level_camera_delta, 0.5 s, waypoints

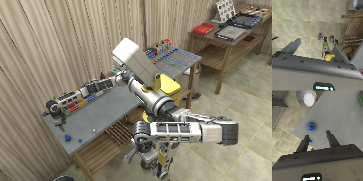R -597 983 804, 0 100 1, -18 -1 98, 58. L -27 734 387, 0 100 0, -55 0 84, 110. Base. Camera 1095, -6 65 76, 100 9 0

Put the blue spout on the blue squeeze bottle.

R505530473499475500500 L500500500 B500500500
